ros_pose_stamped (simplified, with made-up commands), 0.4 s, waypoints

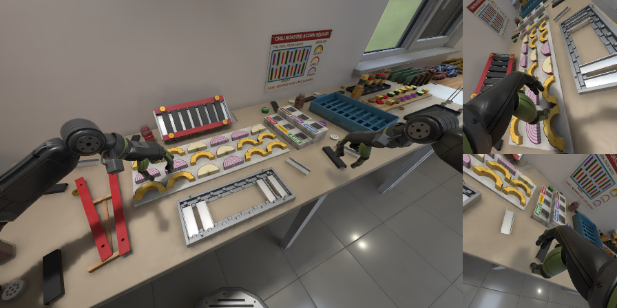R 508 -403 98, -1 -1 -100, 95 31 -2, 42, tips 15 19 124, 24 75 125, 7 75 125, -10 40 66, -21 39 59. L 449 229 97, 1 0 -100, -69 73 0, 42, tips 15 -18 124, 24 -75 125, 6 -75 125, -10 -40 66, -21 -39 60. Base. Head 0 44. Camera 104 -1 514, 72 0 -70, 0 -100 0
right_pose: {position: {x: 0.5078, y: -0.4027, z: 0.0984}, orientation: {x: -0.586, y: -0.810, z: 0.010, w: 0.002}}
right_gripper: {position: 0.0416}
right_thumb: {thumb_x: 0.0149, thumb_y: 0.0186, thumb_z: 0.1242}
right_index: {index_x: 0.0237, index_y: 0.0752, index_z: 0.1251}
right_middle: {middle_x: 0.0065, middle_y: 0.0752, middle_z: 0.1251}
right_ring: {ring_x: -0.0100, ring_y: 0.0403, ring_z: 0.0658}
right_little: {little_x: -0.0215, little_y: 0.0390, little_z: 0.0594}
left_pose: {position: {x: 0.4492, y: 0.2288, z: 0.0966}, orientation: {x: -0.369, y: 0.929, z: 0.000, w: 0.005}}
left_gripper: {position: 0.0420}
left_thumb: {thumb_x: 0.0153, thumb_y: -0.0184, thumb_z: 0.1241}
left_index: {index_x: 0.0243, index_y: -0.0754, index_z: 0.1255}
left_middle: {middle_x: 0.0062, middle_y: -0.0754, middle_z: 0.1251}
left_ring: {ring_x: -0.0098, ring_y: -0.0403, ring_z: 0.0658}
left_little: {little_x: -0.0214, little_y: -0.0394, little_z: 0.0595}
base: {forward: 0.0000, left: 0.0000, turn_left: 0.000}
head: {pan: -0.001, tilt: 0.767}

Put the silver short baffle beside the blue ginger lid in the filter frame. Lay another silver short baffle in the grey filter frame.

right_pose: {position: {x: 0.5701, y: -0.4503, z: 0.0969}, orientation: {x: -0.772, y: -0.636, z: 0.012, w: 0.001}}
right_gripper: {position: 0.0417}
right_thumb: {thumb_x: 0.0150, thumb_y: 0.0185, thumb_z: 0.1242}
right_index: {index_x: 0.0239, index_y: 0.0746, index_z: 0.1251}
right_middle: {middle_x: 0.0063, middle_y: 0.0746, middle_z: 0.1250}
right_little: {little_x: -0.0207, little_y: 0.0390, little_z: 0.0586}
left_pose: {position: {x: 0.4880, y: 0.3486, z: 0.0959}, orientation: {x: -0.510, y: 0.860, z: 0.003, w: 0.005}}
left_thumb: {thumb_x: 0.0153, thumb_y: -0.0183, thumb_z: 0.1241}
left_little: {little_x: -0.0211, little_y: -0.0390, little_z: 0.0593}
base: {forward: 0.0000, left: 0.0001, turn_left: 0.000}
head: {pan: 0.009, tilt: 0.767}
